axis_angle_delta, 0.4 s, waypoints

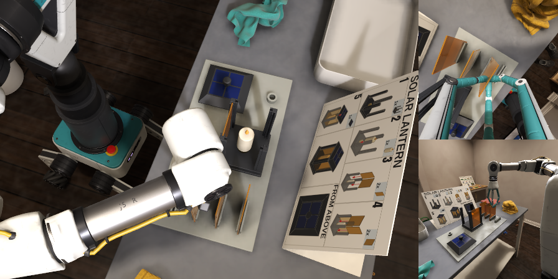R 516 -201 136, 0 0 -100, -99 -14 0, 0, tips 0 -7 199, 4 3 199, -4 3 199. Camera 644 -431 1027, -15 36 -92, 91 40 1

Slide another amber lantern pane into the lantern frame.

position: 0.1 0.0 6.1; rotation: 0.17 -0.97 -0.15 0.2; gripper: 2.2; thumb: 0.0 1.8 -0.7; index: -2.2 -1.3 -1.1; middle: 2.2 -1.4 -1.1
